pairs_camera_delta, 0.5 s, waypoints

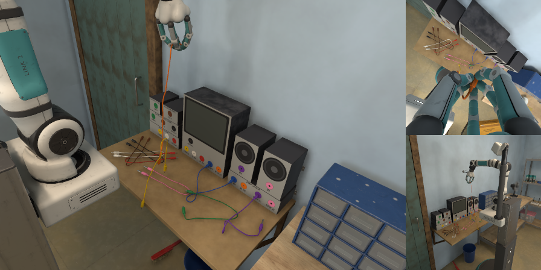R -76 -297 865, 14 67 73, 48 60 -64, 7, tips 0 -11 147, 18 -5 145, 6 10 146, -7 10 145, -11 -4 145. Base. Camera 853, 7 -83 -55

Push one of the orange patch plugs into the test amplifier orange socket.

position x=+0 y=-1 z=+0 rotation rx=+0.0 ry=-0.1 rz=+0.0 grip=+8 thumb thumb_x=-1 thumb_y=+22 thumb_z=-14 index index_x=-18 index_y=+7 index_z=-11 middle middle_x=-15 middle_y=-27 middle_z=-24 ring ring_x=+12 ring_y=-26 ring_z=-21 little little_x=+20 little_y=+15 little_z=-17 | base forward=+0 left=+0 turn_left=+0.0
